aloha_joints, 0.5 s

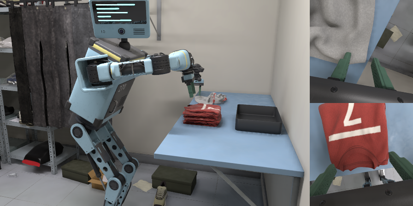R joints 125 -1 -92 82 85 -88 80, 506 85 994, 24 -1 -97, 5 -100 2, 108. L joints 111 79 -98 66 95 -78 -94, 436 675 862, 0 -1 -100, -98 -18 0, 42. Torso joints 413. Base. Camera 785 -1577 1361, -29 93 -25, 96 30 0
[1.930, 1.387, -1.705, 1.146, 1.655, -1.357, -1.642, 0.38, 2.179, -0.022, -1.601, 1.430, 1.492, -1.539, 1.401, 0.98, 0.413, 0.000, 0.000, 0.000]

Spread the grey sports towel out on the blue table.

[1.879, 1.366, -1.712, 1.115, 1.677, -1.303, -1.656, 0.34, 2.252, 0.055, -1.484, 1.552, 1.619, -1.656, 1.342, 0.98, 0.413, 0.000, 0.000, 0.000]
